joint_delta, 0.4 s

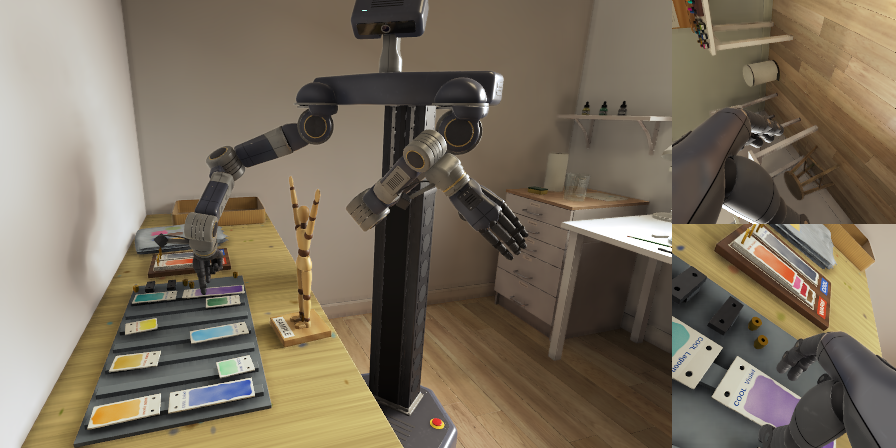R joints 55 65 -111 77 58 -103 164, 382 -388 46, -2 -2 -100, -68 -74 3, 56, tips 15 11 124, 24 82 125, 6 82 125, -10 41 66, -21 39 59. L joints -69 46 81 135 -95 -93 -35, 199 341 276, -70 29 -65, -58 -76 29, 96, tips 15 12 123, 21 -106 124, 4 -106 125, -13 -107 122, -28 -104 102. Torso joints 607. Base. Camera 1071 516 533, -80 -53 -27, -55 83 1

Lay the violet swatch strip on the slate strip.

R496487495481491514496499t500501500i500500501m500500500r500500500l501500499 L500500500500500500500500 B500500500
